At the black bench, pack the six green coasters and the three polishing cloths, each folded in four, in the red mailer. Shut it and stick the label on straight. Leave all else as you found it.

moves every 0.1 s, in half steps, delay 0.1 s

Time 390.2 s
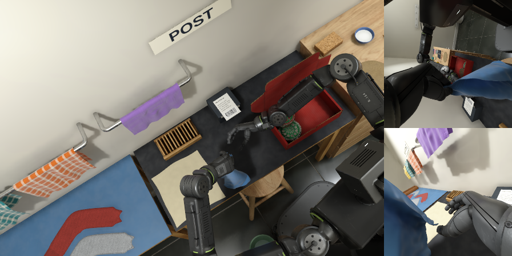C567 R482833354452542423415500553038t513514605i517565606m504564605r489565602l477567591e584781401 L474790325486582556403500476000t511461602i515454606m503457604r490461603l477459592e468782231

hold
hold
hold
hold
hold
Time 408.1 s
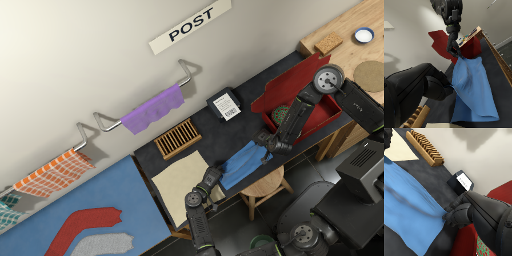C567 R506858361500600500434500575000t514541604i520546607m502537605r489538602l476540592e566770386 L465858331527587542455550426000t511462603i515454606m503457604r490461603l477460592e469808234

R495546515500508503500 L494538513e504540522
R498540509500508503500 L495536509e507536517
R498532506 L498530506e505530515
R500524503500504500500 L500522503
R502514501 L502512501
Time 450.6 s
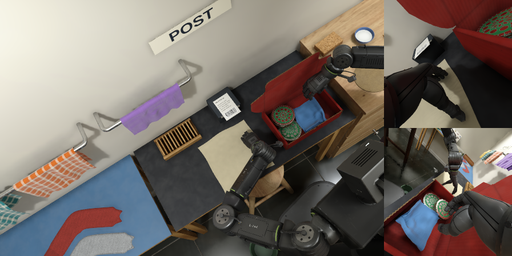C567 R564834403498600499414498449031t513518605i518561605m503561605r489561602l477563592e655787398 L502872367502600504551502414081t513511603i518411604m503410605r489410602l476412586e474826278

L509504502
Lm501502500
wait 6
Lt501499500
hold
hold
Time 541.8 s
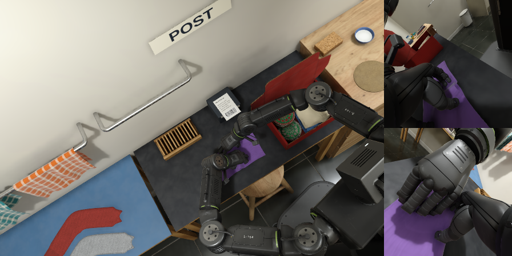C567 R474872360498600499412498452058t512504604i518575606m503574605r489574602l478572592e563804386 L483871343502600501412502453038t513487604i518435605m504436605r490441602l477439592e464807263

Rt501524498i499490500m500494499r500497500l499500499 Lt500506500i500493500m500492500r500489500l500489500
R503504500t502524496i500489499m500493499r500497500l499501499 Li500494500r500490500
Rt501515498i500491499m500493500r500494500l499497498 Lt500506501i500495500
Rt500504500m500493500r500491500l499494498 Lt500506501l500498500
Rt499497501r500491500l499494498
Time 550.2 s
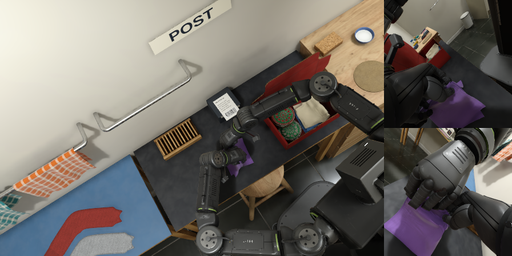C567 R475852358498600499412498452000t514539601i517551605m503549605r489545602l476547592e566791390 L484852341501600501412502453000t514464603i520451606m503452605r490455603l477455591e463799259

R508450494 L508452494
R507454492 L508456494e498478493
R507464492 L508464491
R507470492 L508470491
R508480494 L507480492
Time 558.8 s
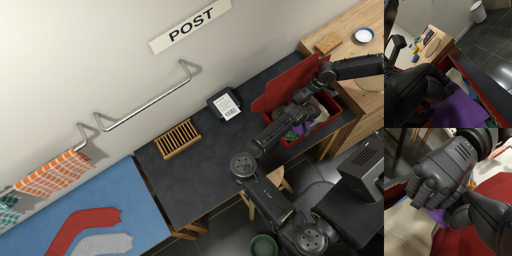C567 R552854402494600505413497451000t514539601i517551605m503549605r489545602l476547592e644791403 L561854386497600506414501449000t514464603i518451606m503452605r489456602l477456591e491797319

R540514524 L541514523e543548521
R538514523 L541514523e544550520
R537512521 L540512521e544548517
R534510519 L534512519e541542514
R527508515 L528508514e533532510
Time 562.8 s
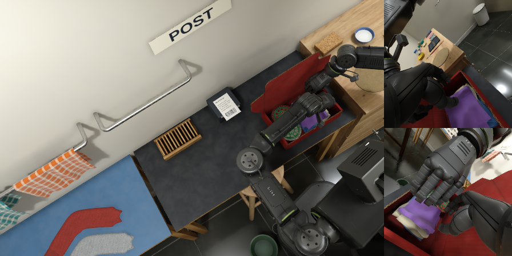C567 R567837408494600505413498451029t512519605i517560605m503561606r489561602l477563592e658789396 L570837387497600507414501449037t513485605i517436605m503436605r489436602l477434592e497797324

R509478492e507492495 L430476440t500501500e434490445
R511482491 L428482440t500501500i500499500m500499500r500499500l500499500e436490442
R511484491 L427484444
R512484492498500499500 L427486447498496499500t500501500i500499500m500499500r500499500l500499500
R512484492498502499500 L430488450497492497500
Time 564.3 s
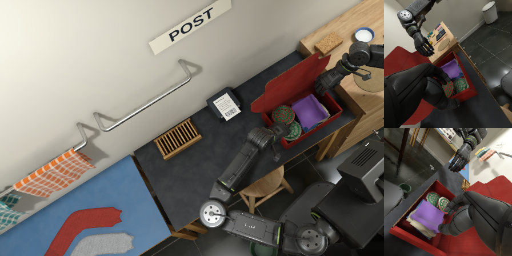C567 R576829404497600500410498456030t512518605i517560605m503561606r489561602l477563592e665789390 L525829356501600504425504434043t513488605i518433605m503432605r489432602l477430592e465794281

R510494495498502499500 L466496476498494499500
L479498484497496500500
hold
hold
L500500497500500500500
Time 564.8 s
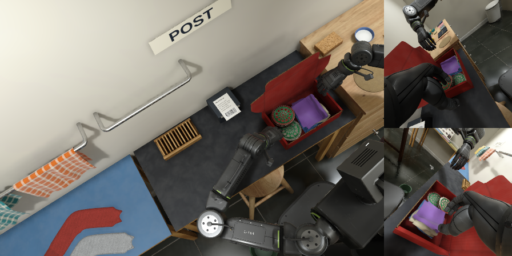C567 R577828403498600499410498457030t512518605i517560605m503561606r489561602l477563592e667789389 L520828352502600502427503431043t513489605i518433605m503432605r489432602l477430592e464794273

hold
Li500499500
Lt513495501i501490500m500496501r500499500
L501498498t536476494i502477497m500483502r500490500l499497499
Lt544457481i503460486m500465497r499472497l496490497
Lt529444467i503462481m500451484r497457487l492476488
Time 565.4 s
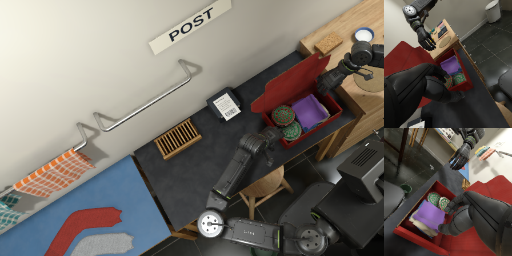C567 R577828403498600499410498457030t512518605i517560605m503561606r489561602l477563592e667789389 L520828352502600502427503431045t539475603i519415604m503420607r489425603l476428592e464794273

Lt500446463r497463484l492475485
Lt488465475m500480488l494479484
Lt488485490i501494493m500492493r499492493l497490491
Lt492495499i501495495m500494494r499494494l499495495
Rt501500500i500501500 Lt496498499
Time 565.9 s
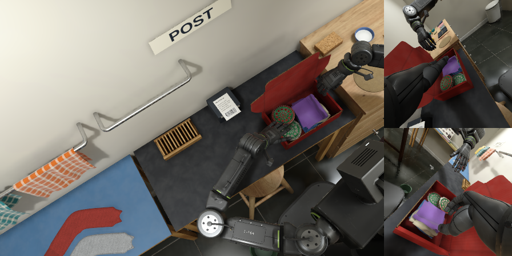C567 R577828403498600499410498457030t512518605i517560605m503561606r489561602l477563592e667789389 L520828352502600502427503431024t550414563i522382584m503374589r486382586l467398573e464794273

Rt513506500i501509500m500505501r500501500
Rt534521493i502529497m500521503r500510501l499504499 Lr500499499
Rt542538481i504548485m500541498r499528499l496513498 Lr500499499
Rt529550468i504543480m500551487r497545491l492528490 Lr500499499
Rt500550464i503529480m501540483r497547479l492531484 Lr500499499
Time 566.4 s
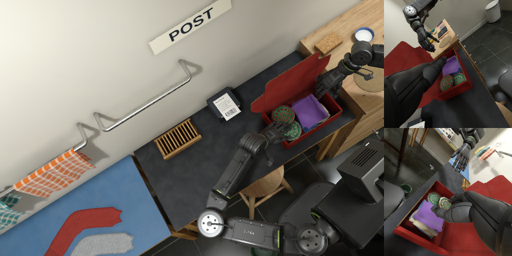C567 R577828403498600499410498457039t554545594i520600598m503593607r488582603l474573591e667789389 L520828352502600502427503431025t547413562i522379581m503371586r485377581l467397572e464794273

Rt488533475m501521487l494524484
Rt490514489i501506494m500509492r499513488
Rt495505497m500506494r499504495l499505495
R500498497t497502499m500505494l500502498 L500498497
R500492497t497501500r500501499l500502498 L500492497
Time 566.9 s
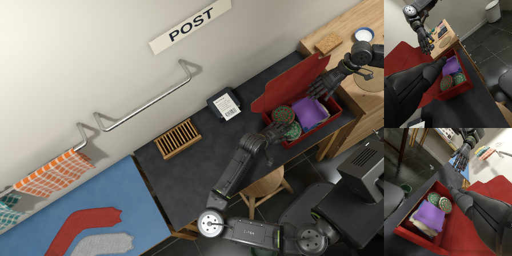C567 R577828403498600499410498457025t549586563i523621581m504627588r485621582l466603573e667789389 L520828352502600502427503431025t547413562i522379581m503371586r485377580l467397572e464794273

R500480497t500500501e497482503 L500480497e500482500
R500466497t500501500l500501498e497466503 L500466497e500466500
R500450497e497450503 L500452497e500450500
R501440496t499501499e497446503 L500440497e500444500
R500434497t496502500l500501499e497444503 L500434497e499442502
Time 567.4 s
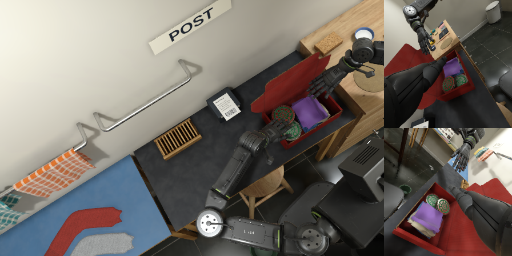C567 R577822403498600499410498457025t548587563i523621581m504629585r485622582l467603572e666785389 L520822352502600502427503431025t547413562i522379581m503371586r485377580l467397572e464789273

R500438497t497501500e497446503 L500438497e500444500
R500444497t499500500e497448503 L500444497e500448500
R500450497t501499500l499501498e499450502 L500450497e500452500
R500450497t502499500e499450502 L500450497e500452500
R500448497e499448502 L501448496e500450500
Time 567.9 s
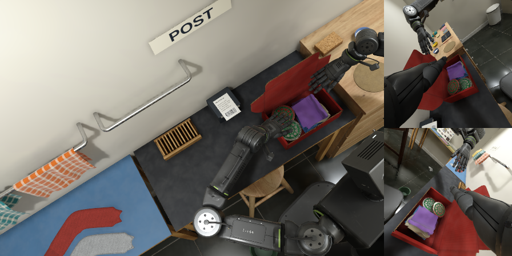C567 R577809403498600499410498457025t545588562i523621581m504629585r485622582l466604571e666773389 L519809352502600502427503431025t547413562i522379581m503371586r485377580l467397572e464777273

R500446497t501500500l500501499e499446502 L503448497e500448500
R500444497l500501499e499446502 L501446498e500446500
R500448497e499446502 L500448497e500448500
R500446497l500501499e499446502 L500446497e500448500
R500446497e499446502 L500446497e500448500
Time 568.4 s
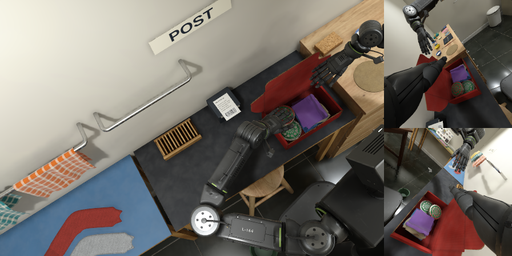C567 R577798403498600499410498457025t547587562i523621581m504629585r485622582l466604571e666762389 L520798352502600502427503431025t547413562i522379581m503371586r485377580l467397572e464766273

R501446496e499446502 L500446497e500448500
R501454496e499448502 L500454497e500452500
R500466497e499456502 L500466497e500462500
Le500476500
R501492498
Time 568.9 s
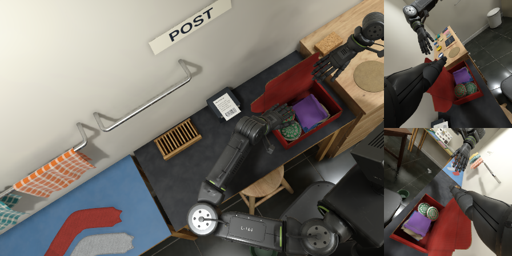C567 R577789403498600499410498457025t547587562i523621581m504629585r485622582l466604570e666751389 L520788352502600502427503431025t547413562i522379581m503371586r485377580l467397572e464755273

hold
hold
hold
R506498500496506499500 L509498508501494498500
R513502503489514498500 L516500522503488497500
R522504511483522496500 L524502542502480494500
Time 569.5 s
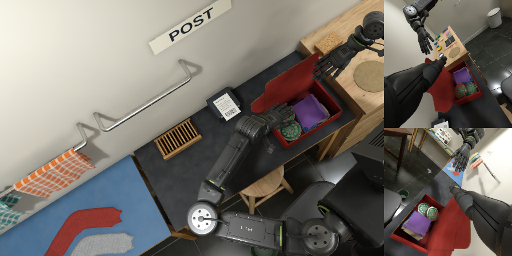C567 R577788403498600499409498458025t547587562i523621581m504629585r485622582l466604570e667749389 L520788353502600502428503431025t547413562i522379581m503371586r485377580l467397572e464754273

R531508516479528497500 L532504557502474494500
R535508520477530496500 L540506567504472493500
R538508520474532496500 L543506572504470493500
R538508520474534493500 L545504573505468491500
R540508518474534493500 L545504573505466491500
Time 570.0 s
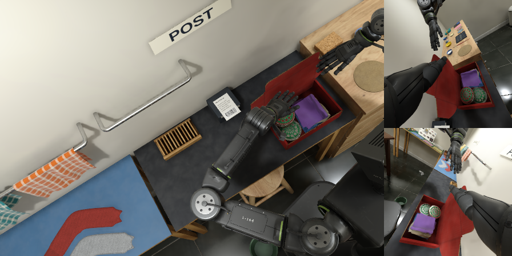C567 R583790407499599483403495477025t547587562i523621581m504629585r485622582l466604570e670751386 L527789365506600504442507419025t547413562i522379581m503371586r485377580l467397572e467754285

R537510519476534495500 L542504571505468491500
R537510519474534496500 L539504565505468491500
R532510518474534496500 L533506560507468492500
R529510515473534495500 L529506552507468492500e527508545
R525510514474534493500e509506487 L521506542505468494500
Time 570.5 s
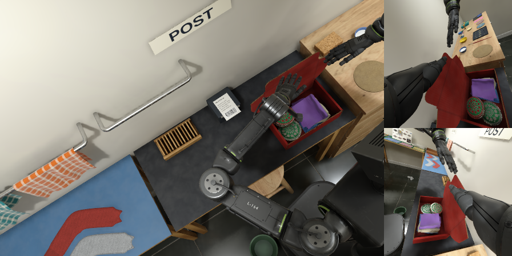C567 R591792411496593464400497503025t547587562i523621581m504629585r485622582l466604570e674752381 L536791381511599508464512408025t547413562i522379581m503371586r485377580l467397572e473756298

R522512511474534493500e508512488 L515504532504472493500
R518512510476534495500e508508491 L509504523502478494500
R516512509474534496500 L504504520504484495500
R515512510474534496500 L503504515503488497500
R514514512476534495500 L501504514503490497500
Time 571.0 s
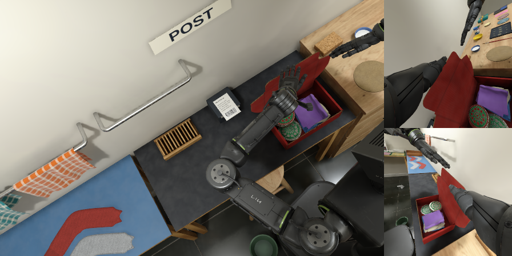C567 R596795414488585448404504529025t547587562i523621581m504629585r485622582l466604570e676753379 L539792389514598513482515403025t547413562i522379581m503371586r485377580l467397572e478758305

R512514513474534493500 L501504514501490498500
R511516512474534493500 L503504515501490498500
R511516512473536495500 L502504513501490498500
R511516512474536496500 L502504513503490497500
R511516512476534495500 L501504511503490497500
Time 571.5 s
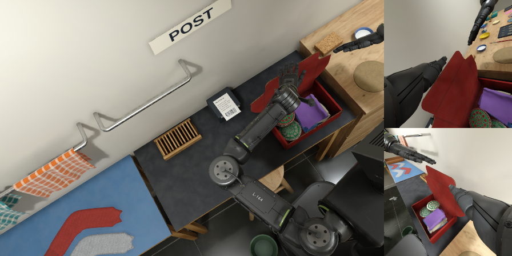C567 R598798417476574437415515551025t547587562i523621581m504629585r485622582l466604570e677753377 L540793393514598515490516402025t547413562i522379581m503371586r485377580l467397572e480759307

R508516512476534495500 L499504510503490497500
R505516512476534495500 L501504508501492498500
R504516511474534496500 L499504507501492498500
R504516511474534496500 L500504506501490498500
R502516510474534496500 L500504506501490498500
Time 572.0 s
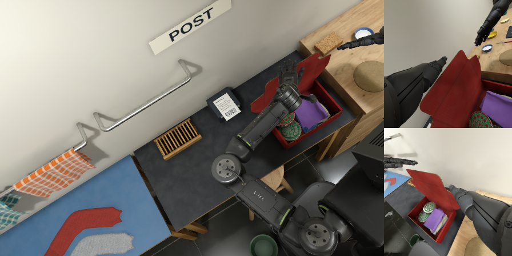C567 R600802420461562432431530566025t547587562i523621581m504629585r485622582l466604570e678752377 L540795396515597517497517402025t547413562i522379581m503371586r485377580l467397572e481761309

R502516510474534493500 L502504504503490497500
R501516508474534493500 L500504503503490497500
R499516507476534495500 L500506500501492498500
R496518507477532496500 L500506497501492498500
R492518506480528496500 L500508497
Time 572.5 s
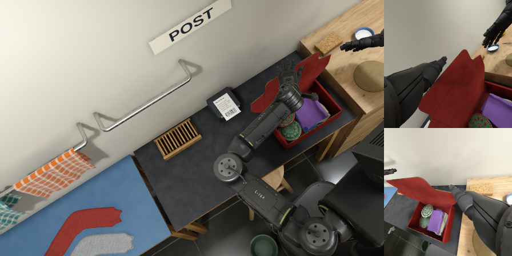C567 R599805423445550433451546574025t547587562i523621581m504629585r485622582l466604570e678752377 L540796397516597519505518402025t547413562i522379581m503371586r485377580l467397572e483763310

R488518505481524497500 L501508496
R480518504484522497500 L500508497
R478518504484520497500 L498508496
R473518503484520497500 L498508496
R473518503484520497500 L500508494
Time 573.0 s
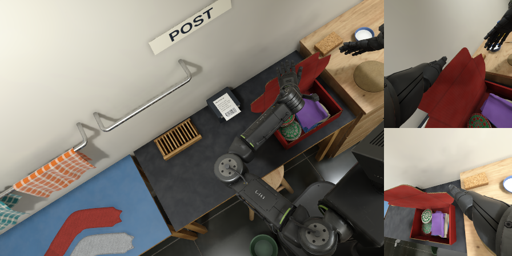C567 R596809425434542437466558574025t547587562i523621581m504629585r485622582l466604570e677752379 L540798397516597520507519402025t547413562i522379581m503371586r485377580l467397572e483765310

R475518502487520497500 L501508496
R477516502489518498500 L501508496
R482512500491514498500
R486508501493510499500 L501504496
R491502498496506499500
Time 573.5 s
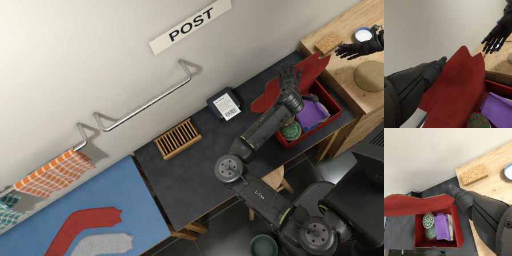C567 R591813426427537443477566571025t547587562i523621581m504629585r485622582l466604570e674752382 L540800397516597520507519402025t547413562i522379581m503371586r485377580l467397572e483766309

R497500497
hold
R500498497
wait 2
L500500497
L501502496
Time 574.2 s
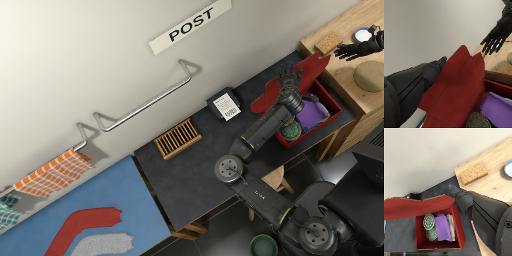C567 R590814426425536444479568571025t547587562i523621581m504629585r485622582l466604570e673752382 L540800397516597520507519402025t547413562i522379581m503371586r485377580l467397572e483766309

L501506493
L502508491
L502510491
L505506488
L506504487
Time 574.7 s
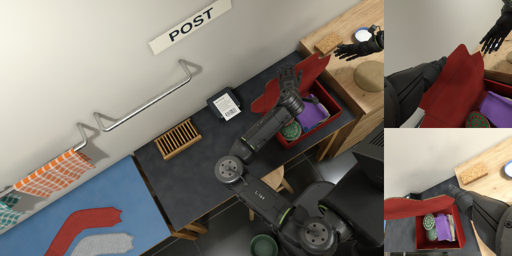C567 R590814426425536444479568571025t547587562i523621581m504629585r485622582l466604570e673752382 L540802396516597520507519402025t547413562i522379581m503371586r485377580l467397572e483767309

L509502484i500499499
L509502484
L507502485
L507502485l500501501e500494503
L507504485i500501501e500494503
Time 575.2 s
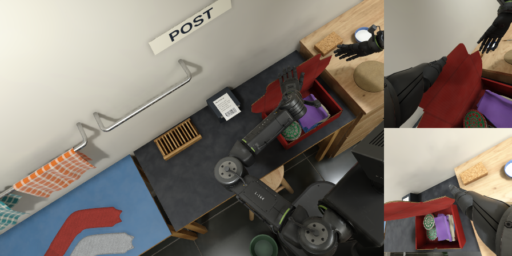C567 R590814426425536444479568571025t547587562i523621581m504629585r485622582l466604570e673752382 L542803394516597520507519402026t547413562i523378579m503371586r485377580l467397572e483768308

L507504485l500501500e500500500
L507504485i500501501l500499499
L507504485i500502502l500500499
L507506485i500503503
L507506485i500504504
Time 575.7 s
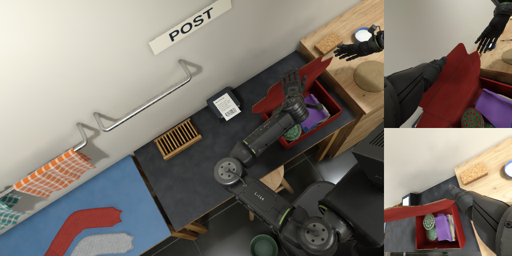C567 R590814426425536444479568571025t547587562i523621581m504629585r485622582l466604570e673752382 L544803391516597520507519402026t547413562i523377579m503371585r485377580l467397571e482768308

L507508485l500499500
L506508487i499504505r500501501l500500501
L506510487i499505506m501501500
L506510487l499500500
L506512487i499504505r500501501l500501500
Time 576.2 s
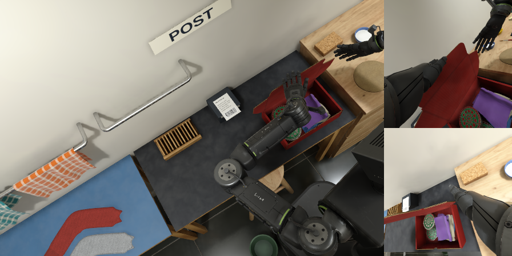C567 R590814426425536444479568571025t547587562i523621581m504629585r485622582l466604570e673752382 L545804389516597521507520402025t547413562i523379580m504372586r485378581l467397571e482770307

L506510487i499504504
L505510485m500500501
L505510485
L505512488i500504505m499500500l500500501
L505512488
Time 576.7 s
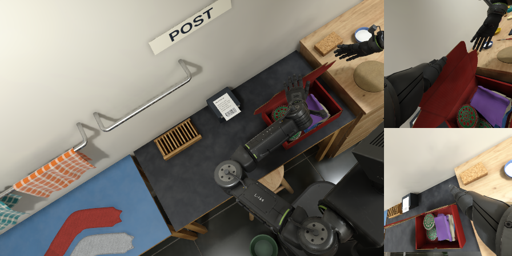C567 R590814426425536444479568571025t547587562i523621581m504629585r485622582l466604570e673752382 L546806386516597521507520402025t547413562i523380581m504372586r485378582l467397571e482771306

L504514490i499504505l500499500
L505512491
L506512490
L506512490i499502502l500502502
L504512490i499501501
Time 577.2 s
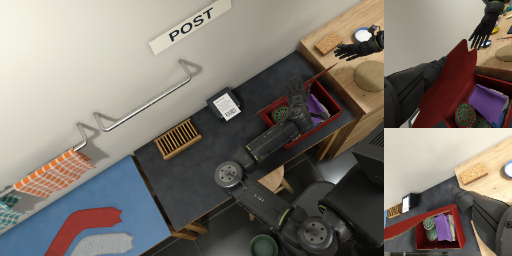C567 R590814426425536444479568571025t547587562i523621581m504629585r485622582l466604570e673752382 L547809385516597520507519402024t547413562i522381583m503371585r485378582l467396571e482773305

L502512491
L502512491l500499499
L504512493l500499498
L502510494l500499498
Li500501501
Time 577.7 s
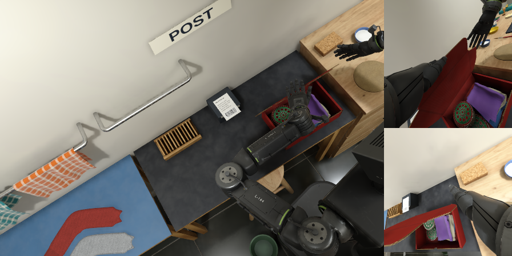C567 R590814426425536444479568571025t547587562i523621581m504629585r485622582l466604570e673752382 L548811383515597520507520402024t547413562i522381582m503371585r485378582l467397572e482775305

Ll500501500
Ll499500500
L500504497i500500501
Ll500500501
Ll500500501
L498504499503500503500i499501501
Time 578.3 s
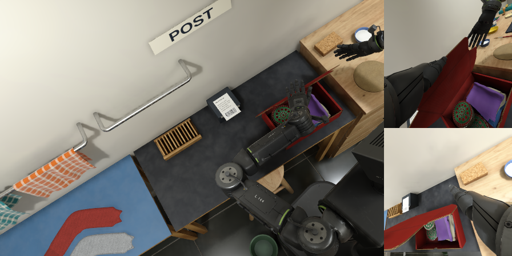C567 R590814426425536444479568571025t547587562i523621581m504629585r485622582l466604570e673752382 L548811383516597520507519402025t547413562i523379581m503371585r485378582l466397571e482775305

L497504500506500505500i499502502
L499504502512500508500
L499504502513500509500e503506500
L499506502516500512500
L497506503518500510500
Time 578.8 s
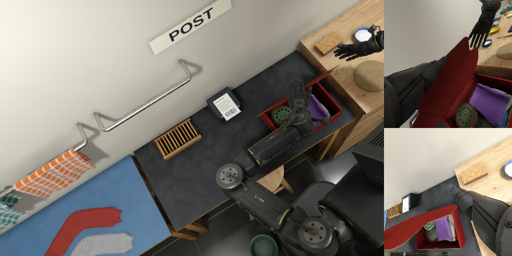C567 R589814426425536444479568571025t547587562i523621581m504629585r485622582l466604570e673752382 L548812384512596527506526404024t547413562i522380582m503371585r485378582l466397571e483777304

L497506503519500511500
L496506505519500511500
L496506505519500511500
L495504506519500511500
L495504506519500511500i501500500
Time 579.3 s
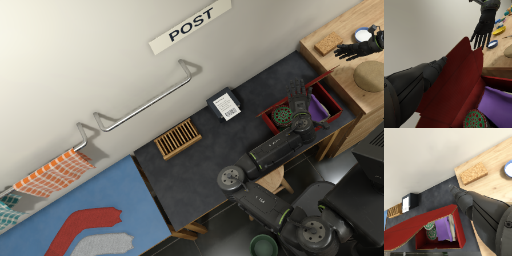C567 R590814426425536444479568571025t547587562i523621581m504629585r485622582l466604570e673752382 L547813386504592540504540408024t547413562i522380582m503371585r485378582l466397572e483780303

L493504508518500513500l501501501
L493506508518500513500l501500499e504512498
L495506506516500512500l500500499e505512497
L496508505518500510500e504514495
L497510503516500509500
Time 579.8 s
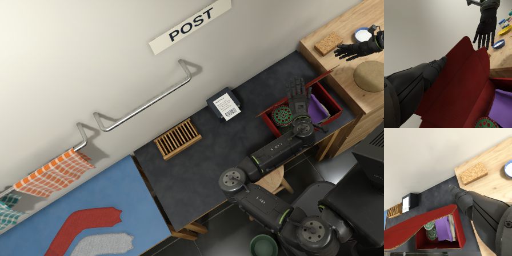C567 R590814426425536444479568571025t547587562i523621581m504629585r485622582l466604570e673752382 L545814388496586552500552414025t547413562i522379581m503371585r485378582l467397571e484783302

L496512502515500510500
L496514502513500509500l500500501
L496518502512500508500i500502502
L496520502510500506500
L495522506506500505500i500503503l501500500
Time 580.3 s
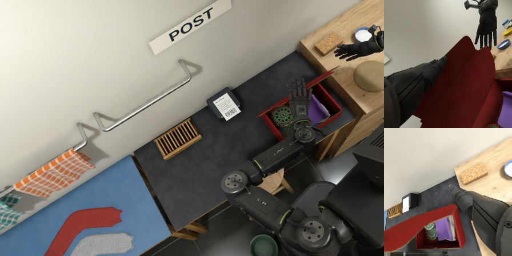C567 R590814426425536444479567571025t547587562i523621581m504629585r485622582l466604570e673752382 L545815389491579561496561421025t547413562i523379580m503371585r485378582l466396571e485787300

L493524508503500503500l500501501
L491524511502500501500i500501502m500501501l500501501
L491526511
L490524512500498500500m501501502
L491524511500498500500i500504505
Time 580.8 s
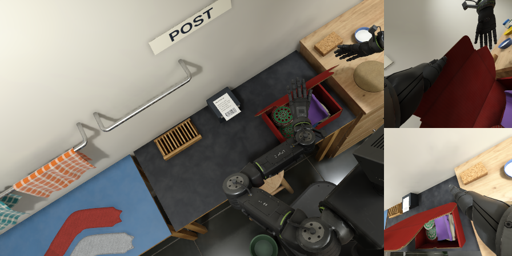C567 R590814426425536444479567571025t547587562i523621581m504629585r485622582l466604570e673752383 L545816390489576564494564424026t547413562i523377578m503372586r485378582l467397571e486789299

L492522509i500505506m501500501
L493518508i500505506m500499499
L493512505498500499500i500505506
L495510503m500499499
Lm500499499
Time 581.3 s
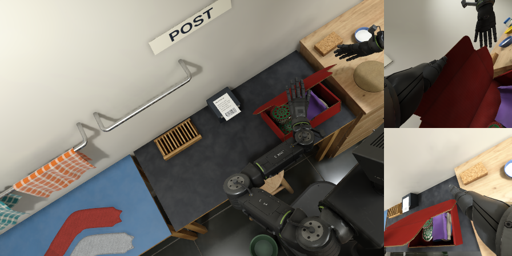C567 R590814426425536444479568571025t547587562i523621581m504629585r485622582l466604570e673752383 L544819391489575565494565424025t547413562i523379581m504371586r485378582l467397572e487791299

Lt499500500m500499499
Li499504504m500501500
Lm500501501
Lt498499501
L496506502t499499500
L497504500i500502503
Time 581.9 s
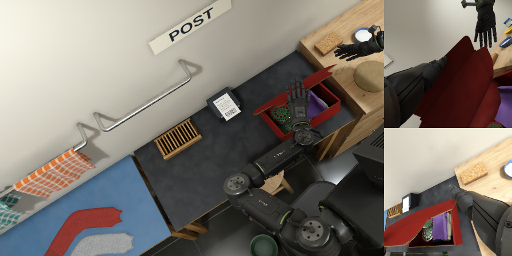C567 R590814426425536444479568571025t547587562i523621581m504629585r485622582l466604570e673752383 L544819391489575565494565424024t547413562i522381583m504371585r485378582l467397572e487791299

L497502500496500499500t501500500
L498500499t500500501
L498500499
L500500497t501500500i500503503
L498500496496498499500t500500499
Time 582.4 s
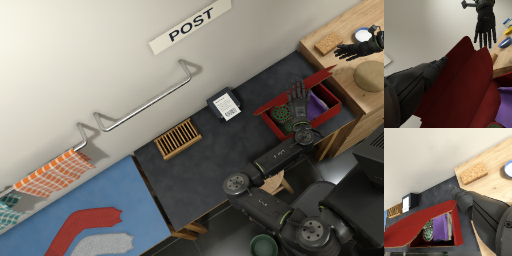C567 R590814426425536444479568571025t547587562i523621581m504629585r485622582l466604570e673752383 L544818390489576565494564424025t547413563i522380582m504371585r485378582l467397572e487790299

L498498496
L498498499t497499500
L497498500496500499500t498499500
L497500500t497499500
L497500500494500498500t499500500e498488506
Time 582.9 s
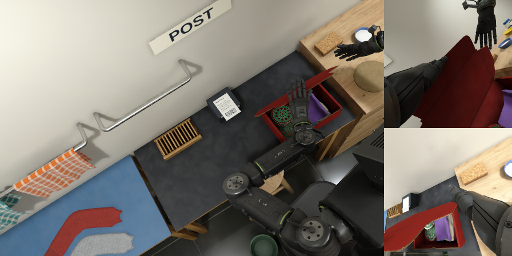C567 R590814426425536444479568571025t547587562i523621581m504629585r485622582l466604570e673752383 L545816389490576564495563423025t547413562i523380582m504371585r485378582l467397572e486789299

L498500499493498496500e496488507
L497498500493498496500l500500499
L497496500493500496500
L497494500493500496500t498499500
L498494499i499501502
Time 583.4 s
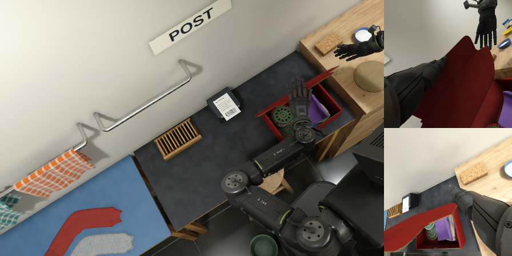C567 R590814426425536444479568571025t547587562i523621581m504629585r485622582l466604570e673752383 L545815389491579561496561421025t547413562i523381582m504371585r485378582l467397571e486787300

L500492497494500498500t499499500l500500501
L500492497494500498500i500501501
L500492497495500496500i500501501
L500492497495500496500t499500500i501499499
L501492493t501500500i500501501
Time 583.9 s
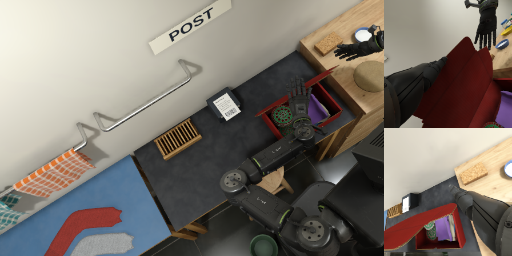C567 R590814426425536444479568571025t547587562i523621581m504629585r485622582l466604570e673752382 L545814389493582557497557418024t547413563i522381583m504371585r485378582l467397572e485785301

L501490493496500499500t501500500i500500501
L502492491496500499500i500500499
L502492494497500497500t499500500i500499498
L502494494497500497500t501500500
Lt499500500i500501500
